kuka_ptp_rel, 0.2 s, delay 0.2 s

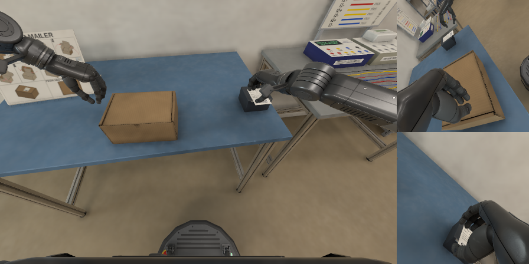R joints 87 60 -86 111 48 -48 49, 559 -213 1029, 31 8 -95, 90 28 32, 40, tips 15 19 124, 21 75 125, 4 74 125, -12 75 121, -28 77 109. L joints 104 65 -94 83 126 -78 -58, 475 334 1072, -1 0 -100, -26 97 0, 4, tips 16 -35 124, 21 -54 126, 4 -54 125, -12 -56 122, -27 -57 109. Torso joints 311. Base. Head 0 50. Camera 84 1 1396, 62 0 -78, 0 -100 0

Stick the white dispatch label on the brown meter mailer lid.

R: PTP_REL {A1 -10.21, A2 2.16, A3 4.83, A4 0.02, A5 -19.72, A6 3.52, A7 13.26}
R: GRIP(40.1)
L: PTP_REL {A1 0.01, A2 -0.05, A3 0.01, A4 -0.11, A5 0.01, A6 -0.05, A7 -0.04}
L: GRIP(0.0)
L: SET_thumb({thumb_x -0.1, thumb_y -3.3, thumb_z 0.0})
